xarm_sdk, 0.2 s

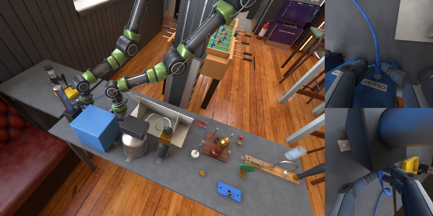R 574 -393 67, 12 -56 -82, 12 -81 57, 7, tips 0 -11 143, 12 14 146, -12 12 146. L 524 -134 94, 12 -31 -94, -9 94 -32, 8, tips 0 12 144, 12 -13 146, -12 -14 146. Base. Camera 859 347 862, -58 -29 -76, -55 83 10
right.set_servo_cartesian([574.2, -393.3, 66.7, 145.2, -1.8, 9.5])
right.set_gripper_position(49)
right.move_thumb(0.0, -11.2, 142.9)
right.move_index(11.5, 14.3, 146.2)
right.move_middle(-11.5, 12.0, 146.0)
left.set_servo_cartesian([523.6, -134.3, 94.4, -161.3, 4.6, -172.7])
left.set_gripper_position(57)
left.move_thumb(0.0, 11.9, 144.2)
left.move_index(11.5, -13.0, 146.0)
left.move_middle(-11.5, -14.3, 145.9)
base.move(0.0, 0.0, 0.0)

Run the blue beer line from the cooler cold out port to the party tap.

right.set_servo_cartesian([585.2, -391.5, 67.6, 145.1, -2.1, 9.7])
right.set_gripper_position(0)
right.move_thumb(0.0, 10.8, 131.0)
right.move_index(11.5, -6.6, 136.3)
right.move_middle(-11.5, -8.1, 136.0)
left.set_servo_cartesian([533.7, -132.4, 94.6, -161.2, 4.7, -172.5])
left.set_gripper_position(0)
left.move_thumb(0.0, -7.1, 134.7)
left.move_index(11.5, 2.3, 139.5)
left.move_middle(-11.5, 1.3, 139.5)
base.move(0.1, -0.1, 0.0)
